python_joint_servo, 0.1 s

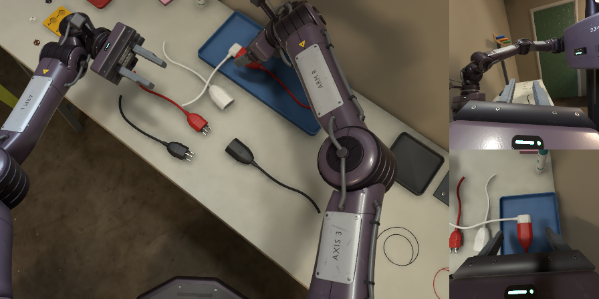R joints 98 13 -128 38 -37 42 -95, 751 -137 72, 27 41 -87, 82 -58 -2, 90. L joints 73 19 -84 34 7 109 72, 590 59 223, -53 -83 19, -84 48 -26, 36. Torso joints 622. Camera 171 -94 977, 33 1 -94, 4 -100 0
right.servo_j([1.710, 0.235, -2.237, 0.665, -0.641, 0.740, -1.658])
right.gripper.move(0.090)
left.servo_j([1.279, 0.327, -1.459, 0.589, 0.131, 1.908, 1.265])
left.gripper.move(0.036)
torso.move(0.622)

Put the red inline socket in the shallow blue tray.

right.servo_j([1.778, 0.239, -2.244, 0.686, -0.685, 0.774, -1.654])
left.servo_j([1.279, 0.326, -1.459, 0.587, 0.131, 1.909, 1.265])
